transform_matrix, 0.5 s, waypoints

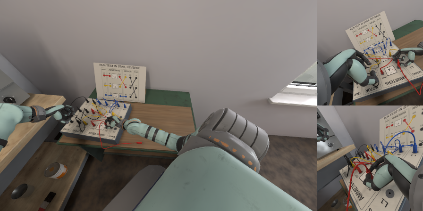R 531 -95 117, 42 83 -37, 89 -45 -2, 2, tips 15 29 90, 15 49 92, 5 38 53. L 584 3 239, -26 -27 -93, -72 69 0, 11, tips 14 -22 90, 14 -57 92, 6 -36 62. Base. Head -46 46. Camera 86 -59 698, 42 -50 -75, -72 -69 5
right matrix: 0.180 0.891 0.418 0.531 0.321 -0.455 0.831 -0.095 0.930 -0.015 -0.368 0.117; gripper: 0.002; thumb: 0.015 0.029 0.090; index: 0.015 0.049 0.092; middle: 0.005 0.038 0.053
left matrix: -0.642 -0.720 -0.262 0.584 -0.668 0.694 -0.270 0.003 0.377 0.002 -0.926 0.239; gripper: 0.011; thumb: 0.014 -0.022 0.090; index: 0.014 -0.057 0.092; middle: 0.006 -0.036 0.062
base: 0.000 0.000 0.000
head: -0.810 0.802

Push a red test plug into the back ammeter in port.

right matrix: 0.176 0.891 0.419 0.531 0.350 -0.455 0.819 -0.095 0.920 0.003 -0.391 0.108; gripper: 0.000; thumb: 0.016 0.034 0.088; index: 0.016 0.045 0.089
left matrix: -0.642 -0.720 -0.262 0.584 -0.668 0.694 -0.269 0.003 0.376 0.002 -0.927 0.239; index: 0.014 -0.056 0.091; middle: 0.006 -0.037 0.063
head: -0.808 0.801
